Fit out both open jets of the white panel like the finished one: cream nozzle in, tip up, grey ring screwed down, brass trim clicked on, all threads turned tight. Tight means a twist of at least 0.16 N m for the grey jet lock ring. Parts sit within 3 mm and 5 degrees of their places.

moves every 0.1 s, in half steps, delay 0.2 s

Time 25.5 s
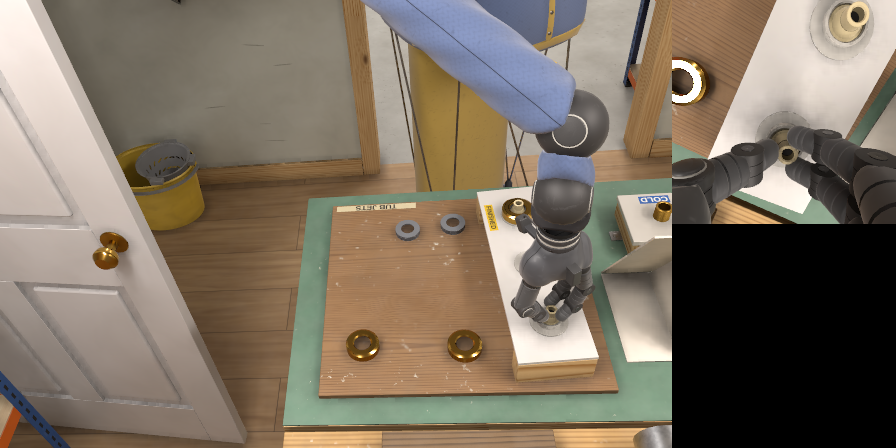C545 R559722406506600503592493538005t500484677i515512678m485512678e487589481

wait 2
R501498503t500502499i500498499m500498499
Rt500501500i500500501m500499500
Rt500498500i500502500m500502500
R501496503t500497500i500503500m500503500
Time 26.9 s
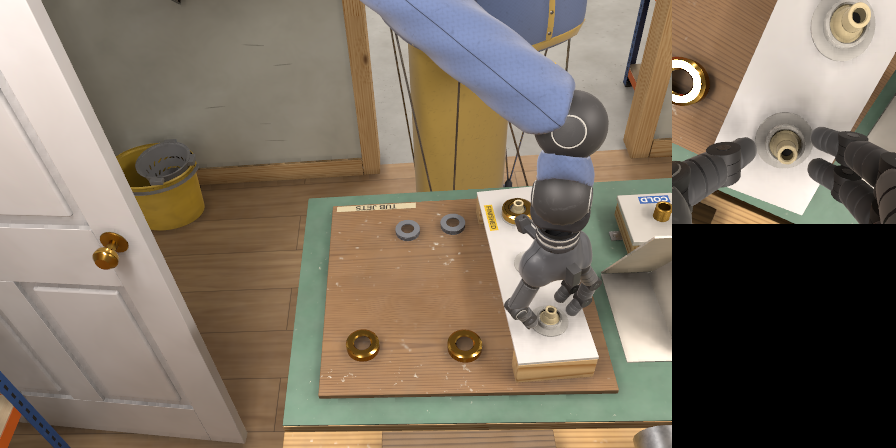C545 R559720406506600504591493542054t500460677i515537678m485537678e488586482

R465460590499454502500
R463480602499452502500e447474539
R462496607499452502500e441484537
R462502607499450502500e442486540
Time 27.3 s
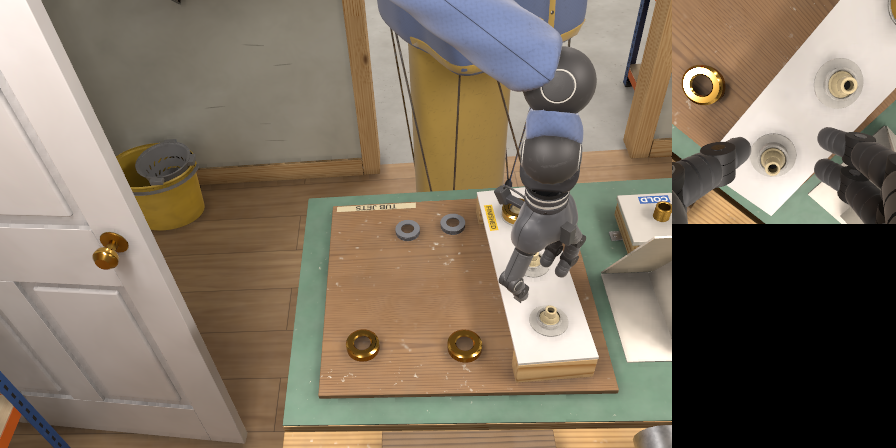C545 R554711421503600503573496568058t500459677i515539678m485539678e477576492

R461502607499450502500
R461500607501452503500
R461504609501452503500
R461514607500452500500
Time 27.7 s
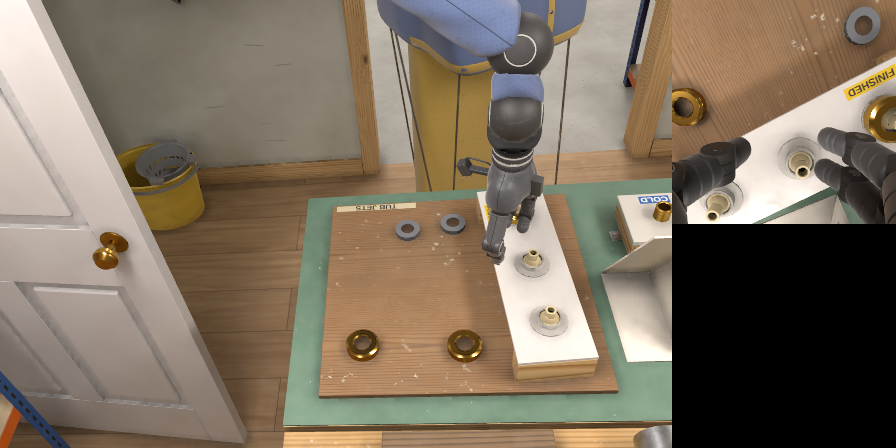C545 R544712446501600502540498592058t500459677i515539678m485539678e464572502

R463530602500452500500
R465544596500452500500e447526518
R470548583500452500500e456532511
R476548570500452500500e465530505
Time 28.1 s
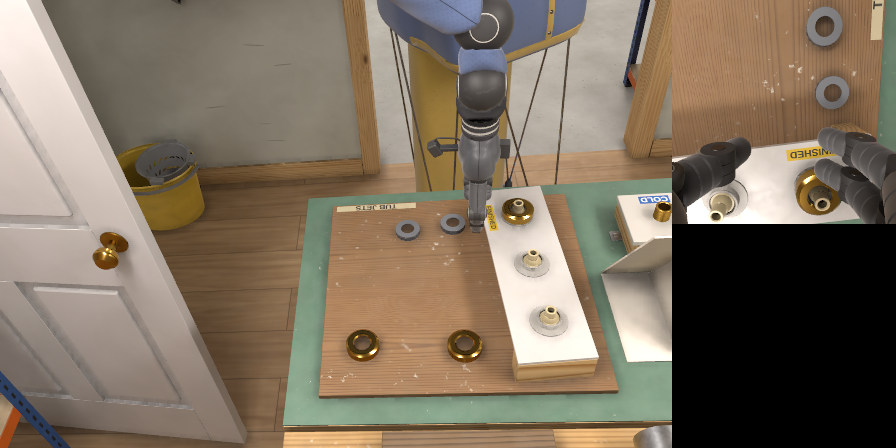C545 R536717465500600501509499600058t500459677i515539678m485539678e452574509

R482538553500460500500e476526502
R489526539500470500500e481520500
R495512521500482500500e487514500
R499502508e492510499
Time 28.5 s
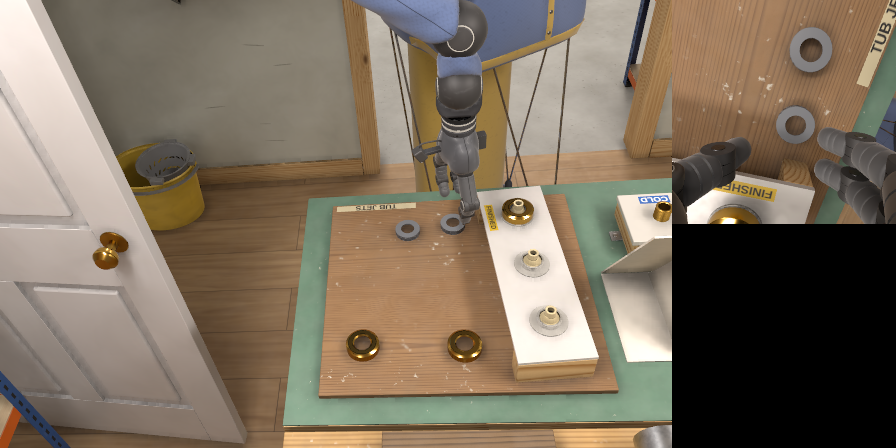C545 R531726478501600500477500597058t500459677i515539678m485539678e447578510

hold
hold
hold
hold
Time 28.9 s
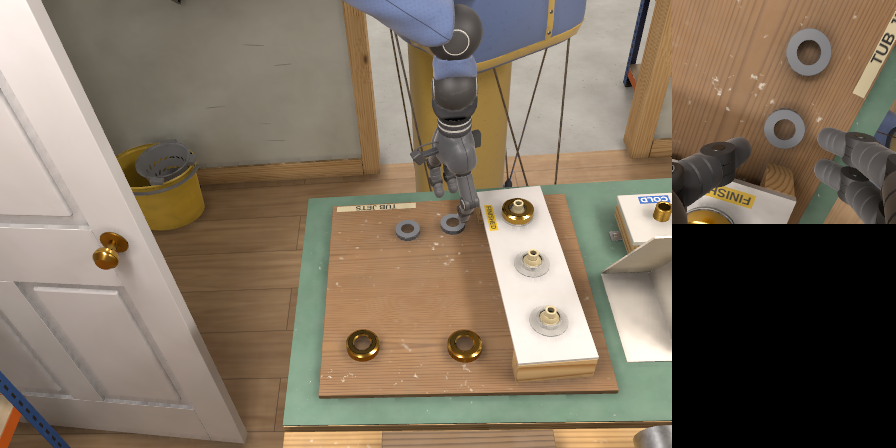C545 R531728480501600500472500596058t500459677i515539678m485539678e447579510

R499498502
hold
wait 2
R499514502
R497532501
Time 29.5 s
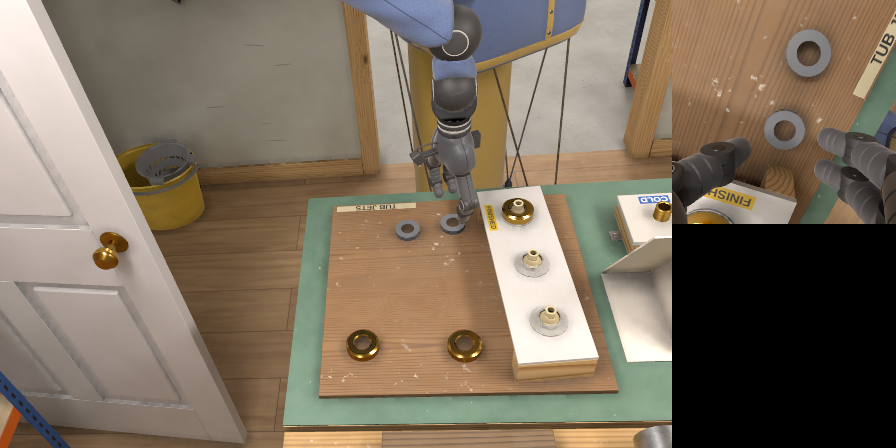C545 R531728479501600500472500596058t500459677i515539678m485539678e446579510

R498542499
R500540500497500501500
R499534502
R501528504
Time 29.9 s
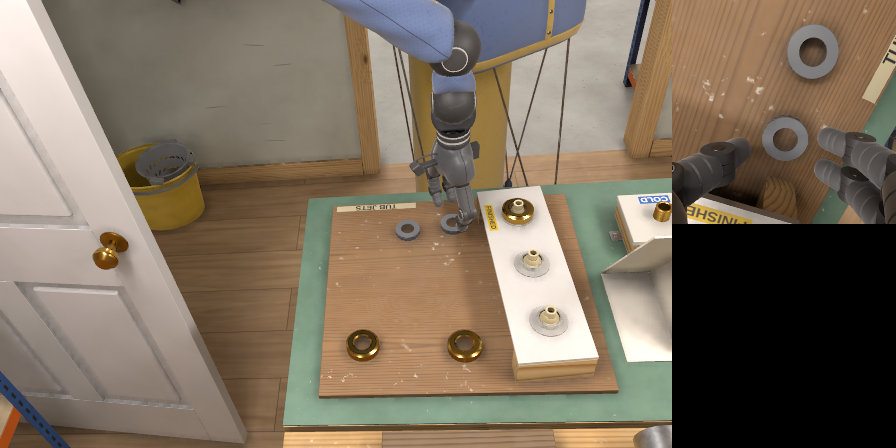C545 R530736479500600500472500596058t500459677i515539678m485539678e449583506

R501518504
R501512503
hold
hold
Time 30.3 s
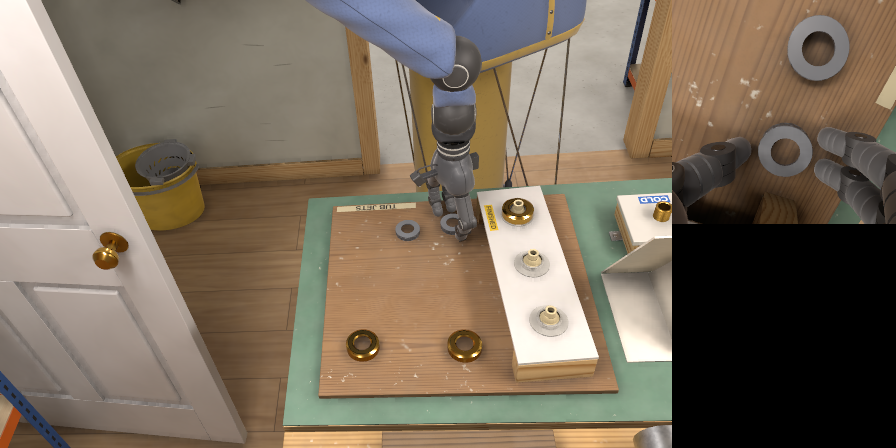C545 R530741479500600499472500596058t500459677i515539678m485539678e450585503

hold
Rt500506500i500495500m500495500
hold
Rt500506500i500495500m500495500
Rt500506500i500495500m500495500
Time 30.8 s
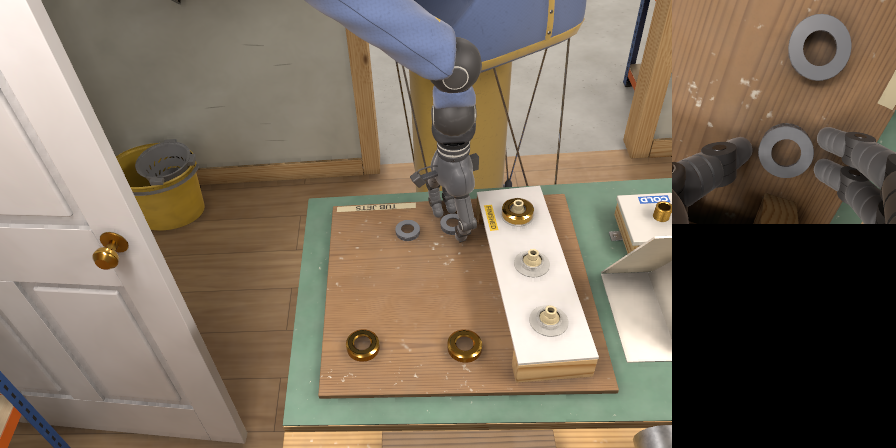C545 R530741479500600499472501596052t500463677i515536678m485537678e450585503

Rt500506500i500495500m500495500
Rt500506500i500495500m500495500
Rt500501499i500499500m500500499
Rt500504498i500498499m500498499
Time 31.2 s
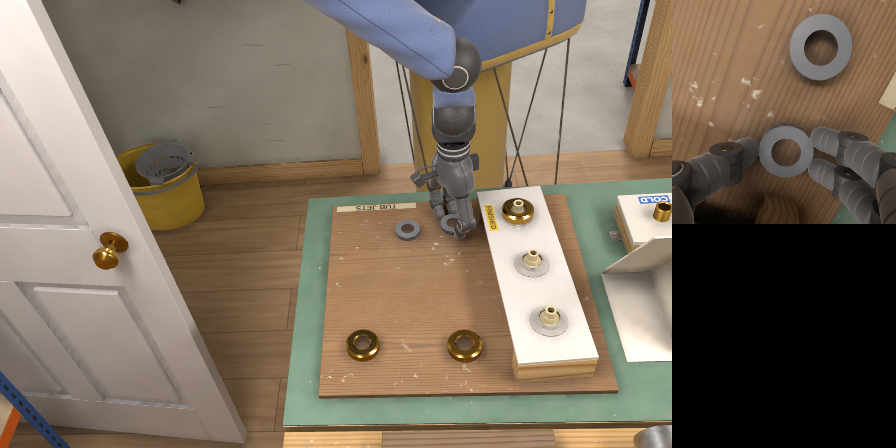C545 R530741479500600499472501596044t500467677i515532678m485533678e450586503

Rt500507498i500496499m500496499
hold
Rt500506499
Rt500505499
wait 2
R501484504500488500500
R501466503500474500500
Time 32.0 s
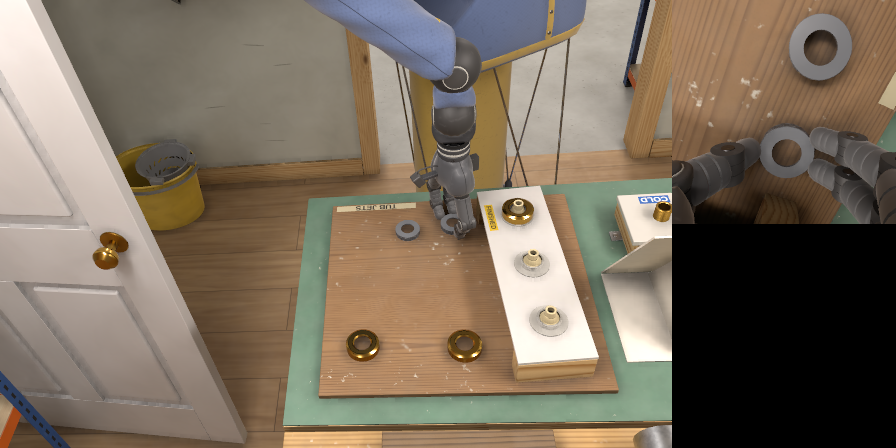C545 R530741479500600499472501596042t500468677i515532678m485533678e450586503

R502444501500458500500
R505430497500446500500
R513420486500440500500
R522420474502440501500
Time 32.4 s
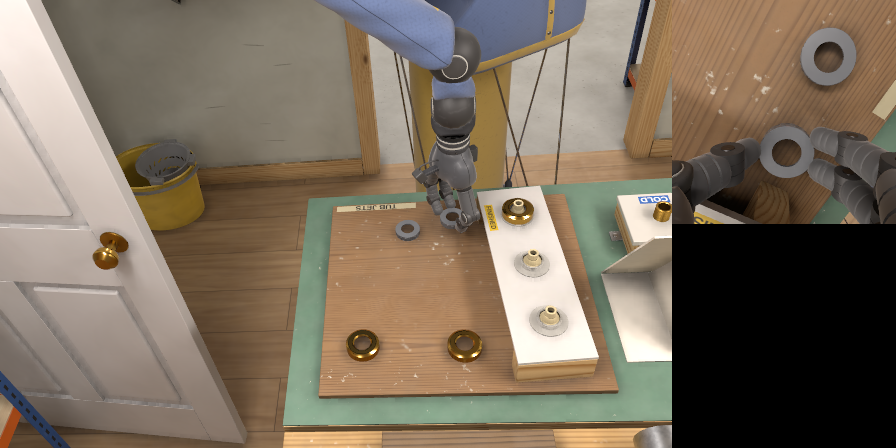C545 R530733479500600499450501587042t500468677i515532678m485533678e448579509

R534434457501440503500
R546448444500440500500
R552462435500440500500
R552474433500440500500e546500465
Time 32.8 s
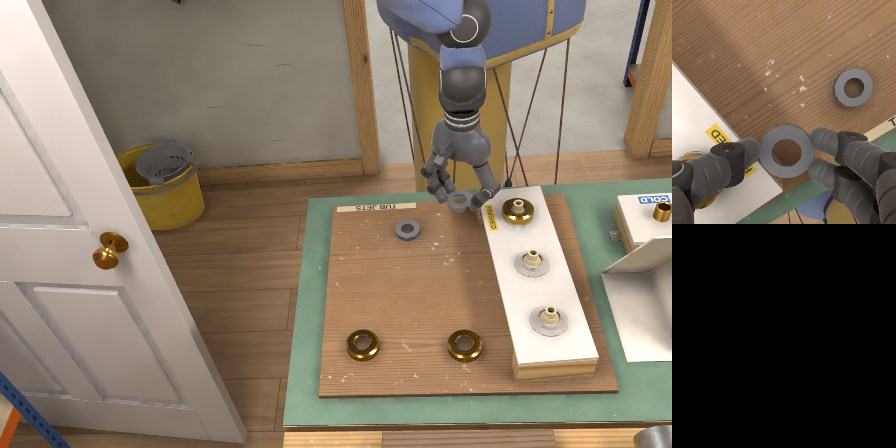C545 R536718471500600500417500556042t500468677i515532678m485533678e456569511

R555482432500440500500e535526453
R553488431500440500500e528542448
R552494433499440497500e538534451
R551498437499440497500e535534453
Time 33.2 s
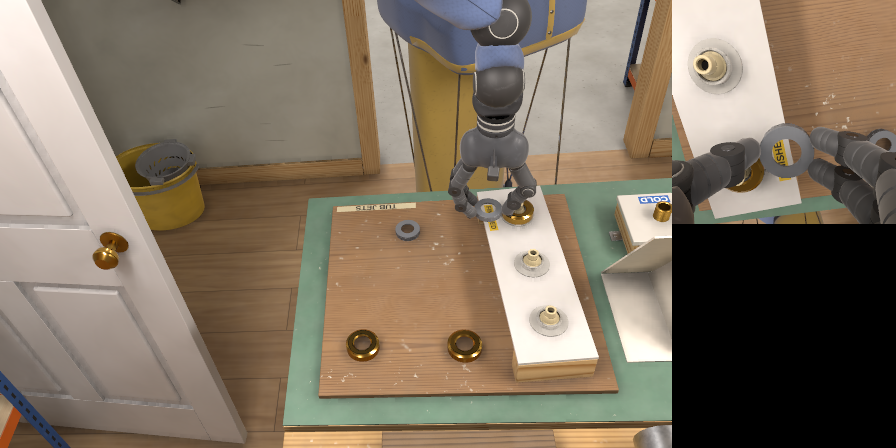C545 R547713456499600500401499515042t500468677i515532678m485533678e466571502

R546498446498440499500e539524460
R536500457498442499500e532524469
R527498469498452499500e515528474
R517498480498466499500e509522480
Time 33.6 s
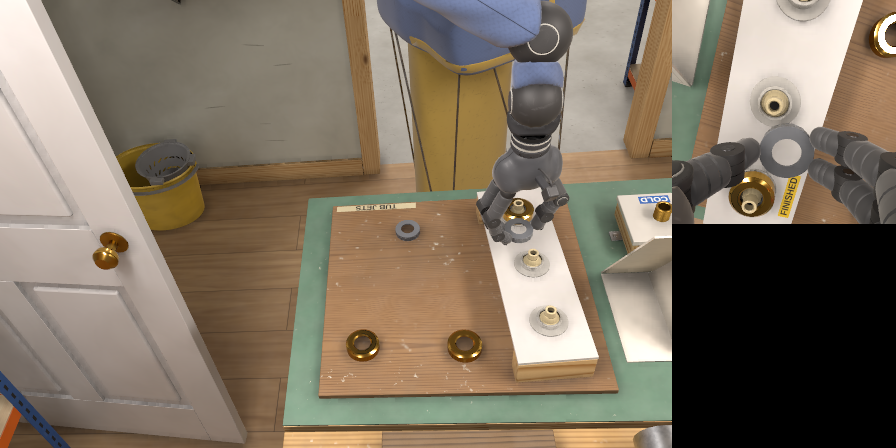C545 R557713443500600501405500470042t500468677i515532678m485533678e475576494

R510498491498482499500
hold
hold
hold
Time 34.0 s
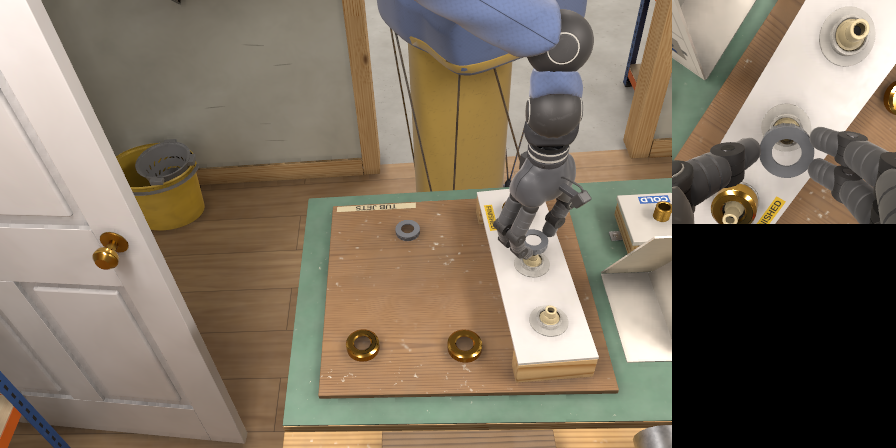C545 R560714439500600500413500450042t500468677i515532678m485533678e477577491

R501510498
R501522496
R501528498
R502528501
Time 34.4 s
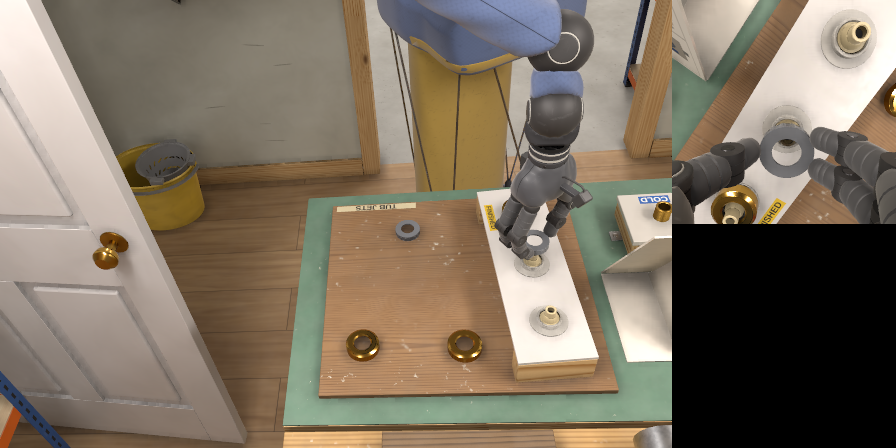C545 R561716438500600500413500451042t500468677i515532678m485533678e477579490

R501524503
R501518504
R501512504
R501508503
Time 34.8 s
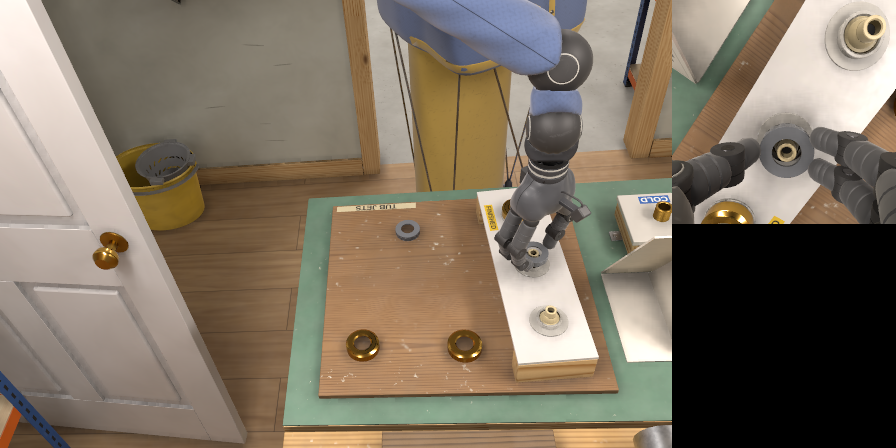C545 R560722438500600500413500451042t500468677i515532678m485533678e478581488

R501506503
R501504503
hold
hold
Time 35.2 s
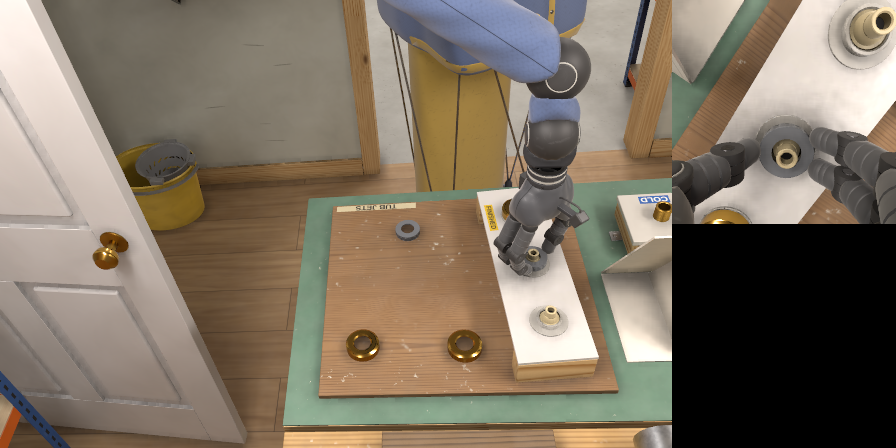C545 R560724438500600500413500451042t500468677i515532678m485533678e479582487

R501498503500540500500e479538489
R502498501500582500500
R500500500500600500500e479540489
R502498501500600500500
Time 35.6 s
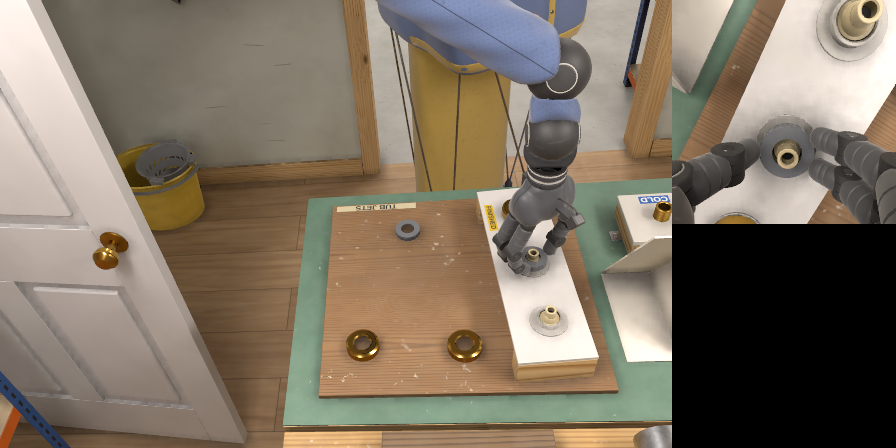C545 R560724438500600500403500477042t500468677i515532678m485533678e476587486

R501498503500600500500e486530491
R501498503499600502500
R499498502499600502500e486530491
R501500503500600500500
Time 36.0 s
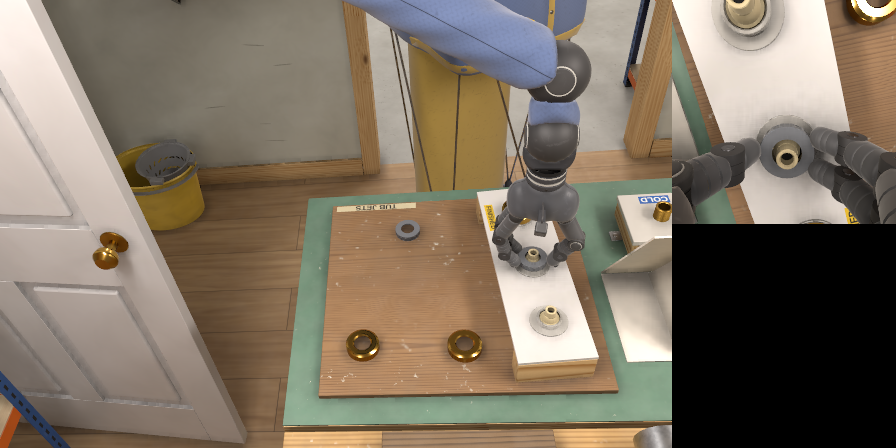C545 R560724437500600500413500549042t500468677i515532678m485533678e473592485

R501498503498600499500
R501498503497600501500e490526492
R501498503500600500500
R501500503500598500500
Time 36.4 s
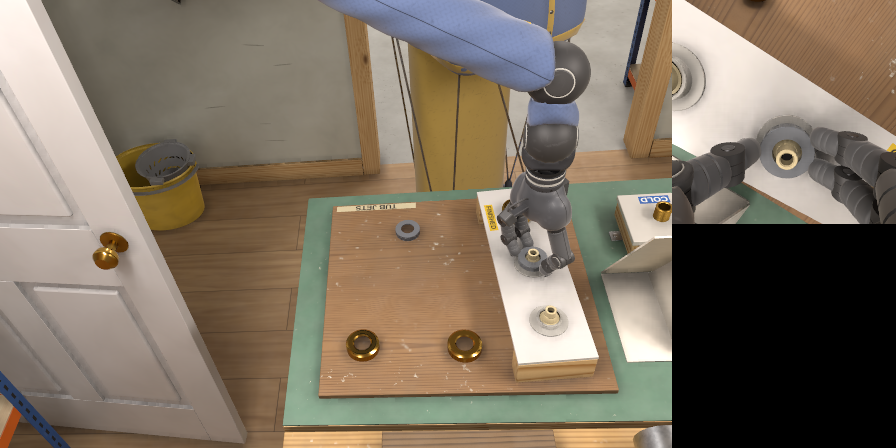C545 R560724437500600499470501595042t500468677i515532678m485533678e470596484

R501498503500598500500e491524495
R501498503500600500500
R501498503500600500500e494526494
R501498504499600502500
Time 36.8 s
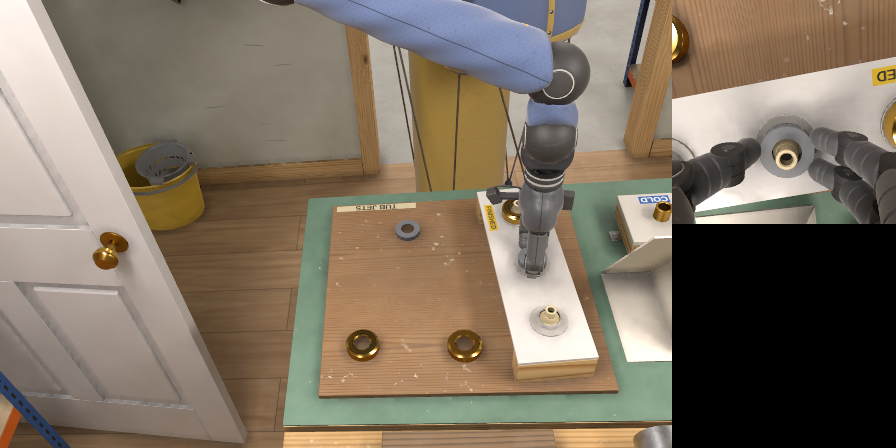C545 R559724437500600500550500586042t500468677i515532678m485533678e468600483

R503498503499598502500e494524494
R503498503498594499500
R503498503498592499500
R503498503500592500500
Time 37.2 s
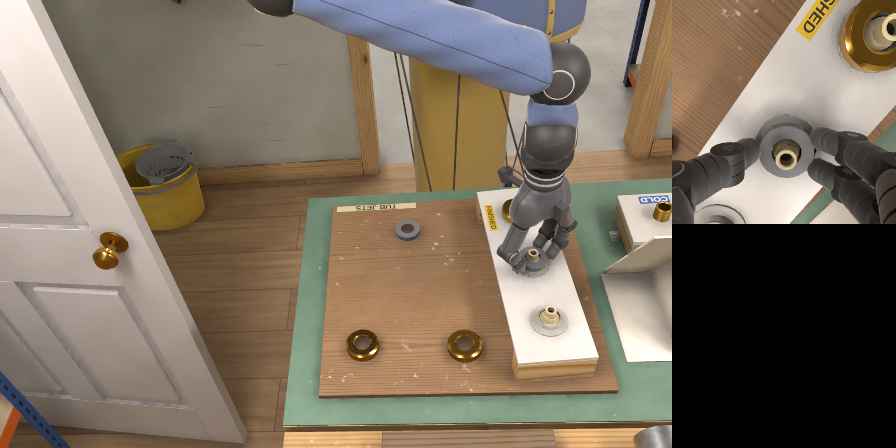C545 R559724438500600500592500540042t500468677i515532678m485532678e466604483

R503498503500590500500e503500499
R503498503500590500500e510484501
R503498503500590500500
R503498503500592500500
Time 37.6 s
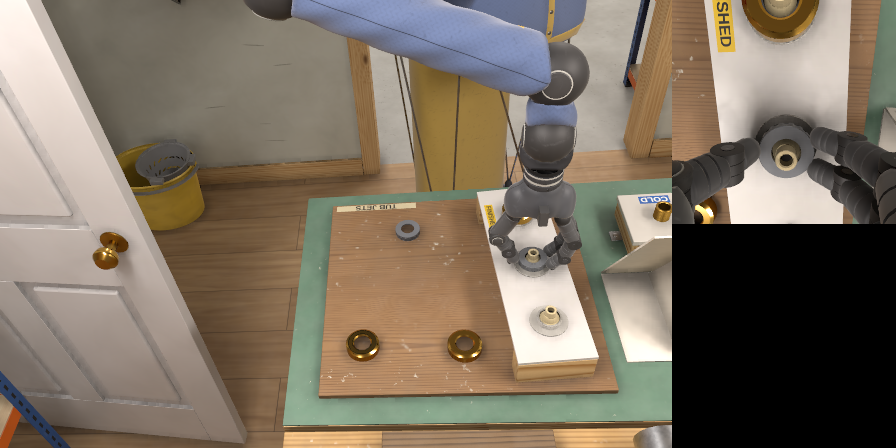C545 R559725438500600500596500473042t500467677i515532678m485532678e467603483

R503498503497592501500
R504498501497594501500e498522493
R504498501500594500500e503500499
R503498503500590500500
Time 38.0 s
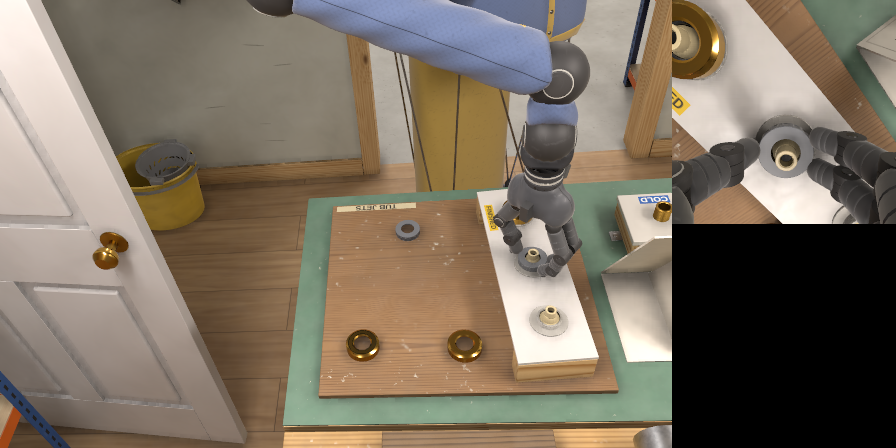C545 R560724438500600500558500418042t500467677i515531678m485532678e467604482

R503496503500560500500
R501498503500524500500
hold
R501498503
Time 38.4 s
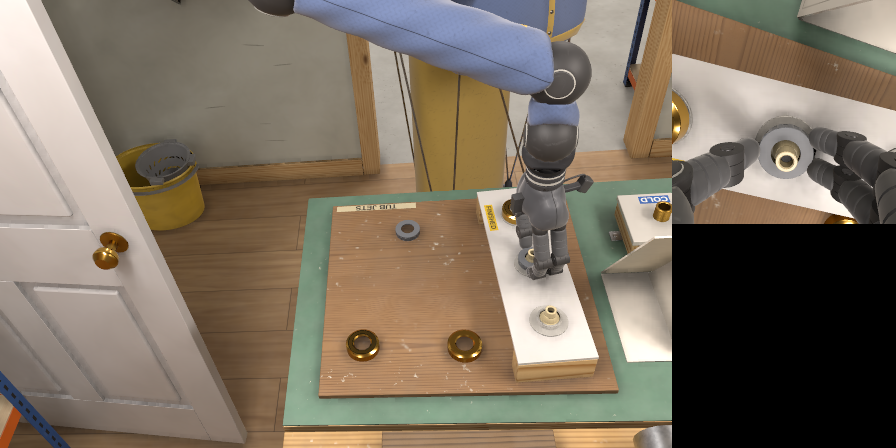C545 R560725438500600501516500401042t500467677i515531678m485532678e467603483

Rt500504499
Rt500502500i500499500m500499500e504492501
R501498503500496500500t500499500i500501500m500501500
R501498503500488500500t500498500i500502500m500502500e511478504
R501498503500476500500t500497500i500503500m500503500
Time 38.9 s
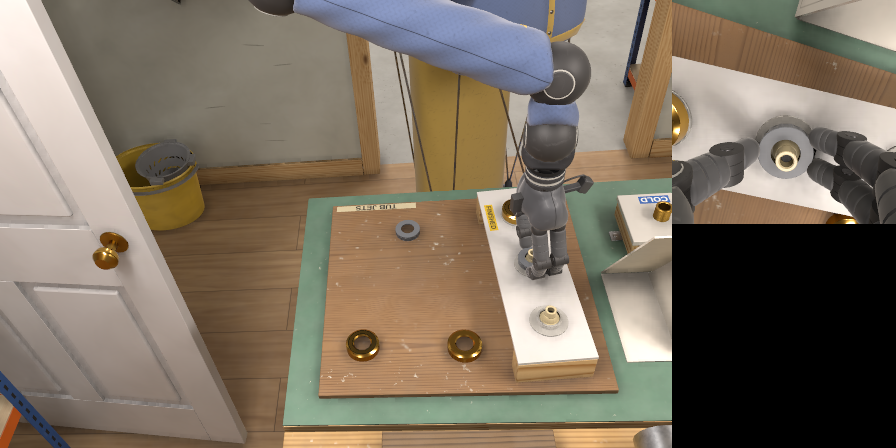C545 R560725438500600500518500402043t500466677i515532678m485533678e468601483

R501496503500450500500t500496500i500504500m500504500
R499496504500422500500t500495500i500505500
R497496501500408500500t500497500m500503500
R499496502500406500500
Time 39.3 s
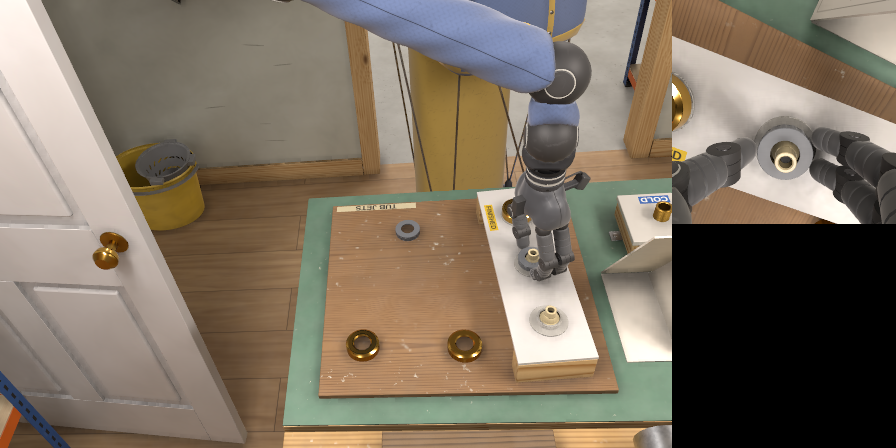C545 R560725438500600501544501410051t500463677i515535678m485536678e470596484

R499496502500406500500e506490502
R502496501501408498500
R500498500501410498500e501502498
R500498500500408500500
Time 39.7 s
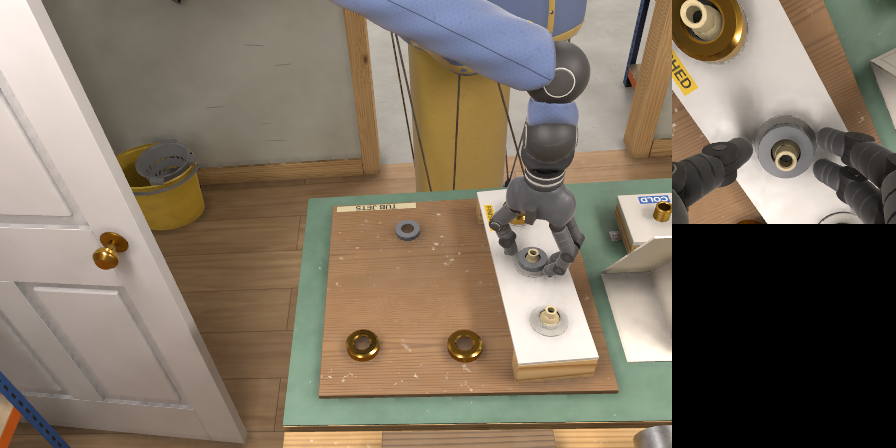C545 R560725438500600500592500460055t500461677i515538678m485538678e472592485

R499498502500406500500e506494500
R503496503500406500500
R501496503500406500500
R502496501500402500500e512484502
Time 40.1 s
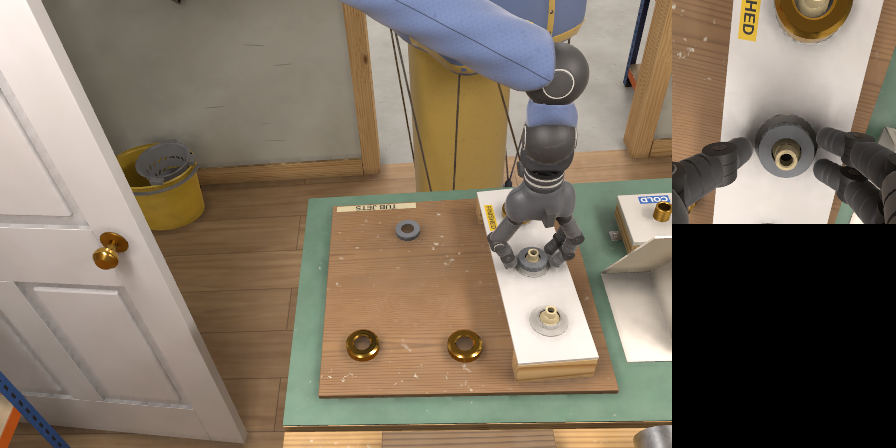C545 R559725438500600500593500536055t500461677i515538678m485538678e474590486

R502496501500400500500
R502496501500400500500
R504496501501400498500
R503496503501400498500
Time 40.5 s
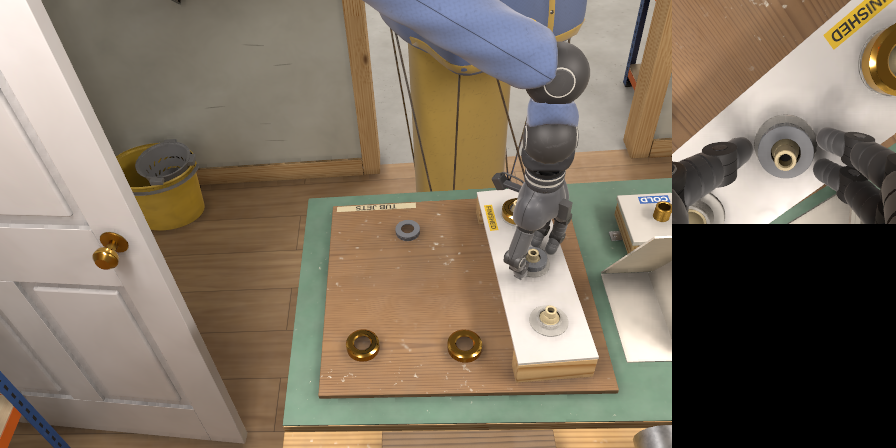C545 R560725437500600500553500585055t500461677i515538678m485538678e477585487

R501498503500400500500e514484503
R502496501498400499500
R503498503500400500500
R503496503500400500500
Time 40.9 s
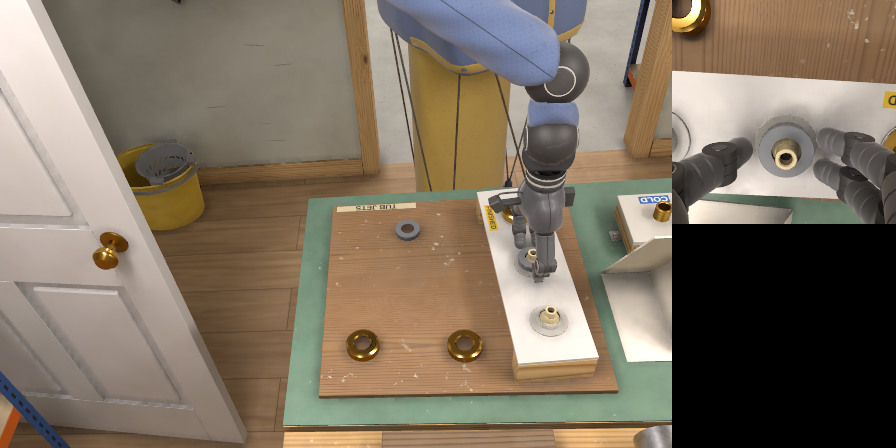C545 R560725437500600500473500596055t500461677i515538678m485538678e481579488

R503496503501400498500
R503496505501400498500e520482505
R501498504500400500500
R501496504500400500500
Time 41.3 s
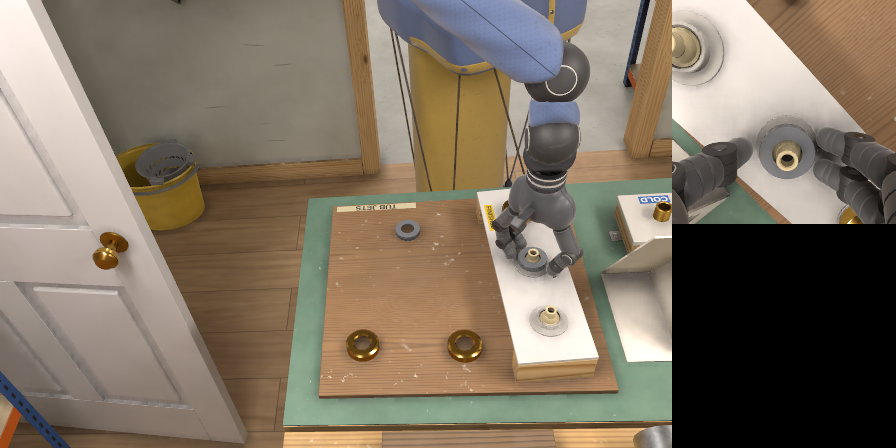C545 R560725437500600500420500560055t500461677i515538678m485538678e487573490

R503496505500402500500
R503496505501402498500e520486505
R501496504501404498500e506498500
R499496504500404500500e501504496
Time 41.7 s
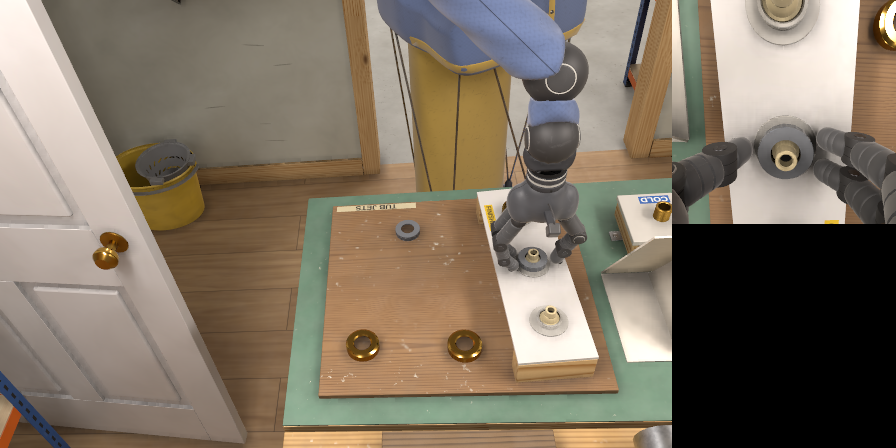C545 R561725438500600500401500490055t500461677i515538678m485538678e493568492

R499496504500404500500e499504496
R501498504500404500500e499506496
R501496504500424500500
R501496504500460500500e499506496
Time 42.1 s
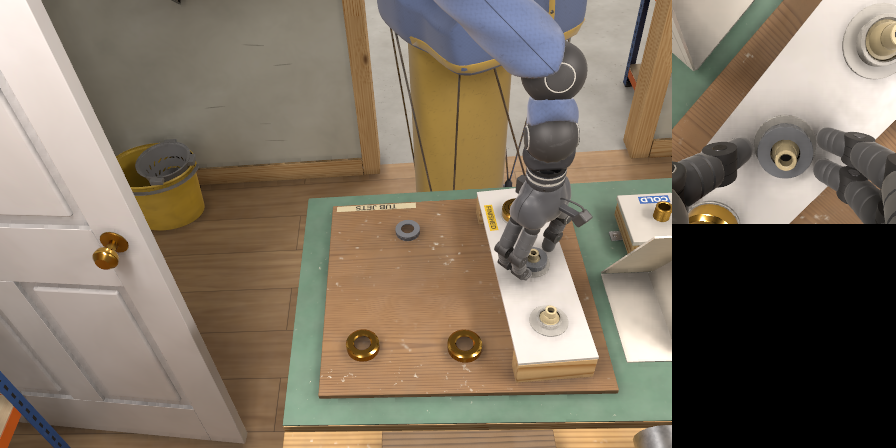C545 R560725438500600500432500427055t500461677i515538678m485538678e493567492

hold
hold
hold
R504496501t500506500i500495500m500495500e494512494
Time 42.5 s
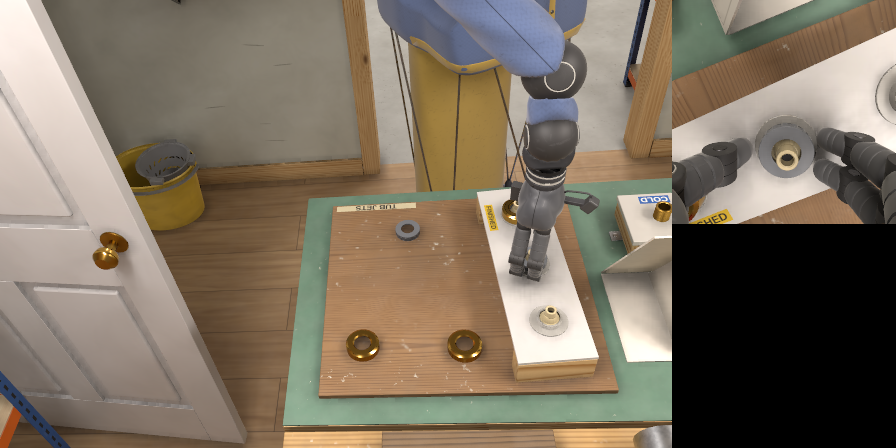C545 R560725438500600500454500411055t500461677i515538678m485538678e493567492

Re489518490
Rt500506500i500495500m500495500
R501498503500506500500t500506500i500495500m500495500e488518492
R501498503500536500500t500501499i500495500m500495500e475532487
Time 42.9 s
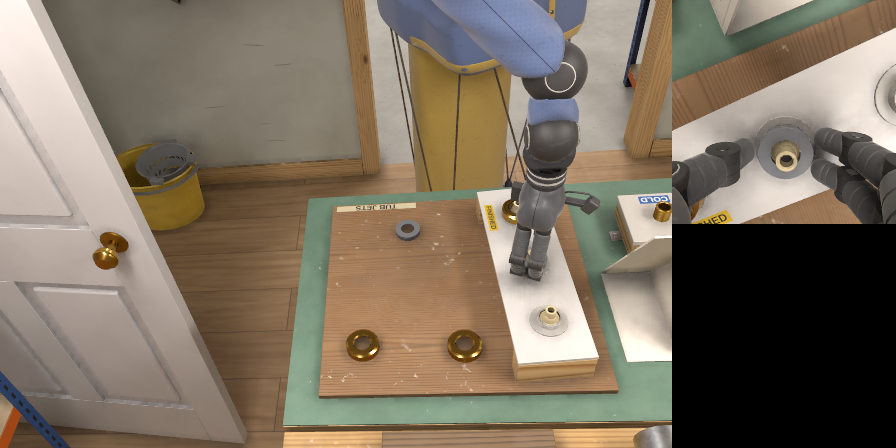C545 R561724438500600500453500411046t500465677i515534678m485534678e491569492

R502498501500568500500i500495500m500501500e479528489
R500500500500588500500t500504499i500499500m500498500
R502498501499594502500t500508498i500498499m500496499
R501498503499598502500t500509499i500498499m500494499
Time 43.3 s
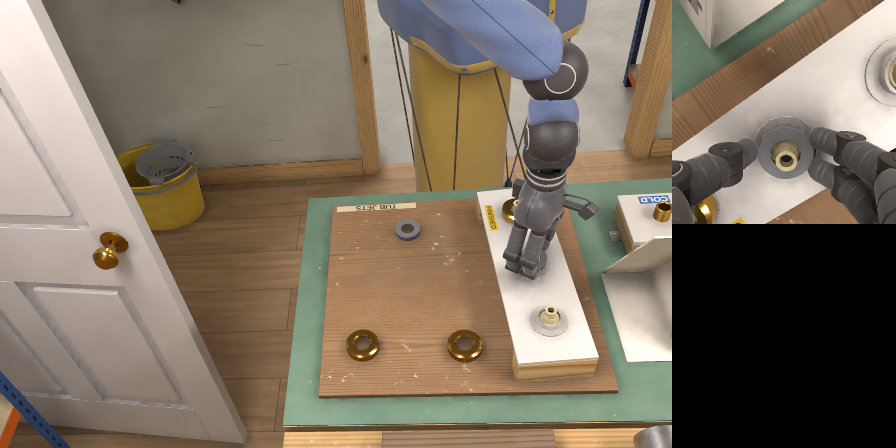C545 R561725438500600500426500432044t500466677i515530678m485533678e487573490

R501498503497600501500i500497499
R499498502498598499500t500506499i500496499
R499496502500598500500e475534487
R499498502500600500500
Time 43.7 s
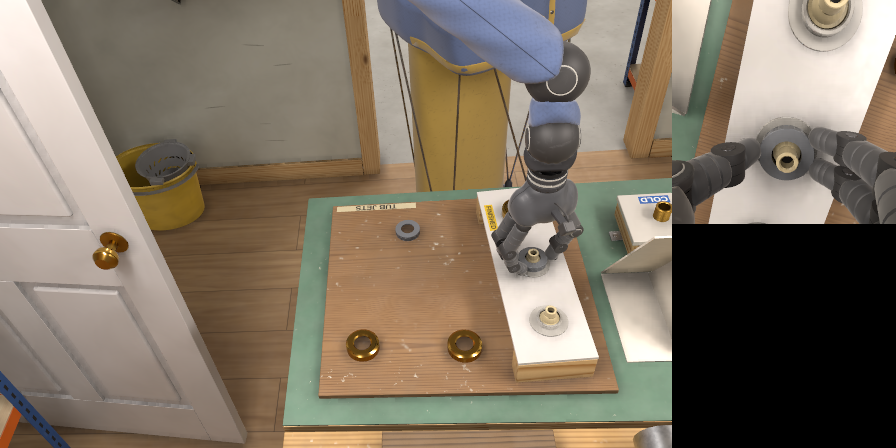C545 R561725437500600500400500499041t500468677i515531678m485533678e482578489

R499498502499600502500
R501496504499598502500e482532490
R501498504500600500500
R499498504500600500500
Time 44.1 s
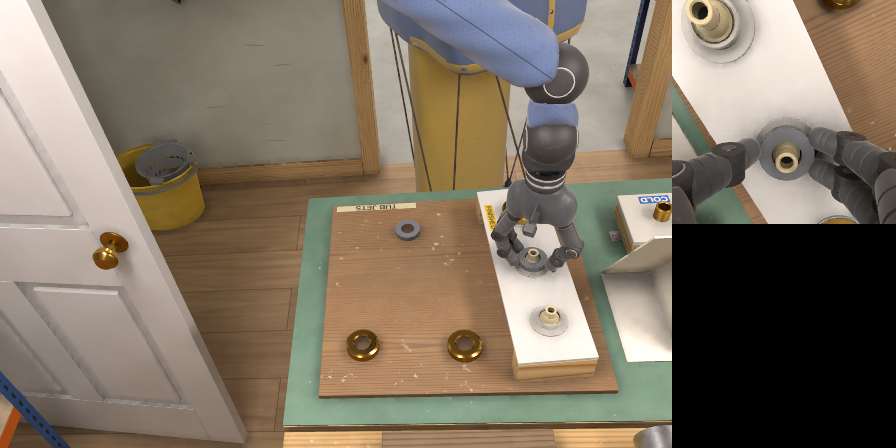C545 R560725437500600500425500566042t500468677i515531678m485533678e478584487

R501496504499598502500
R501498504499598502500e486530491
R503498505500600500500
R501498504500600500500
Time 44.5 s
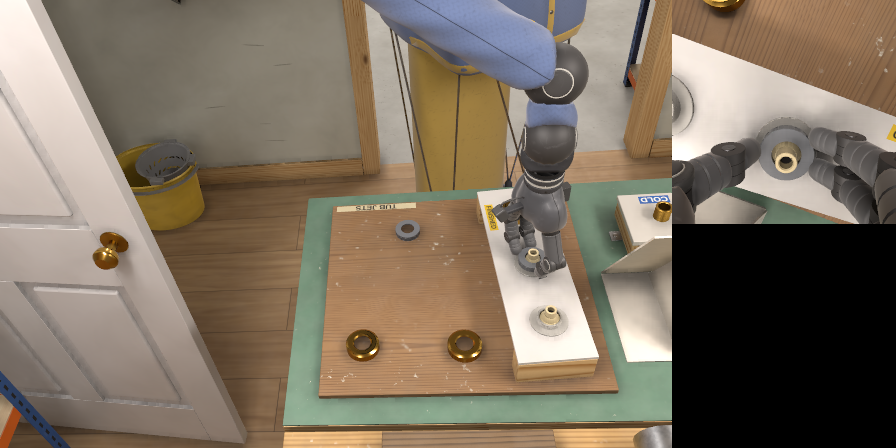C545 R560725437500600500499500600042t500468677i515531678m485533678e474589486

R501496504499598502500e486528491
R503496503499598502500
R503498503500600500500
R503498503498600499500e487528494
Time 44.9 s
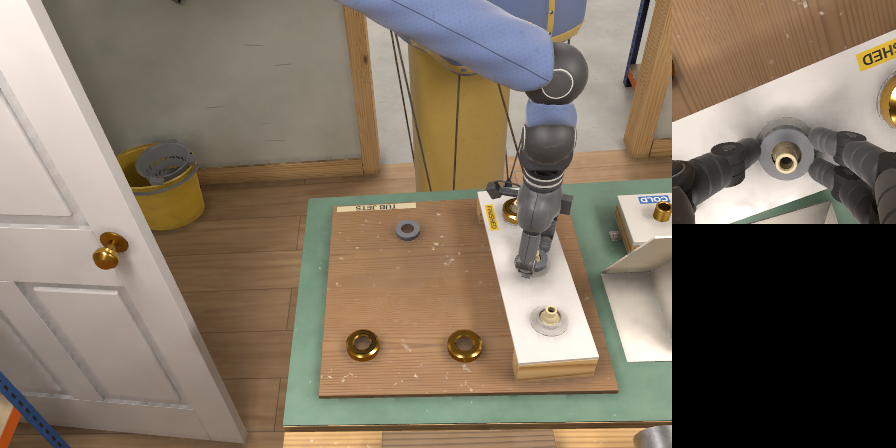C545 R559725438500600500566500575042t500468677i515531678m485533678e471594485

R501498503498600499500
R501498503500600500500
R503498503500598500500e494524494
R504496501499598502500
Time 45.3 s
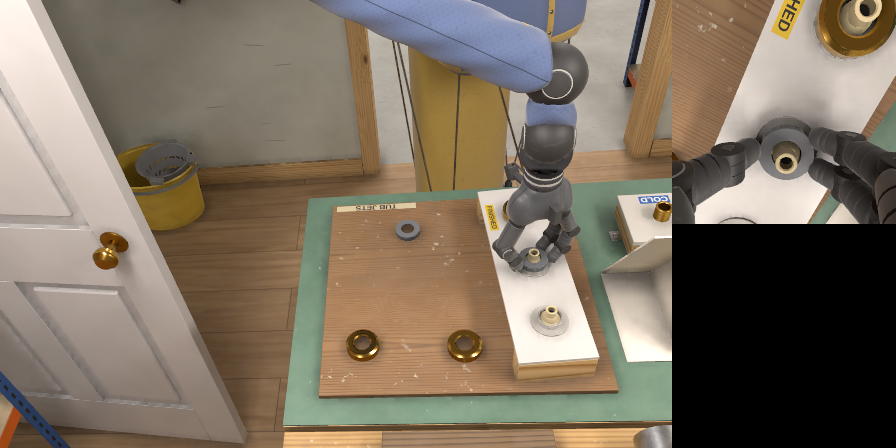C545 R559725438500600500598500519042t500468677i515531678m485533678e469598484

R502498501499600502500e494526492
R504498501500600500500
R501498503500600500500
R501498503499600502500e491522495
